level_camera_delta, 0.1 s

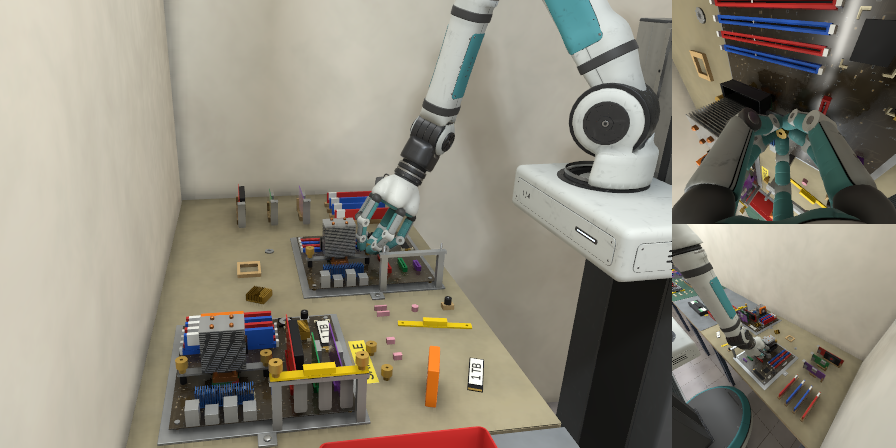R 73 482 1073, -47 85 -23, 73 23 -64, 13, tips 0 -13 145, 10 -6 145, 9 10 144, -11 12 145, -16 -5 148. Base. Camera 1332, 0 38 93, 100 -1 0

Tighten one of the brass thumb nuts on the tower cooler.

R501501499475545488487t500509495i493508495m496495498r502494497l514499493 B500500500
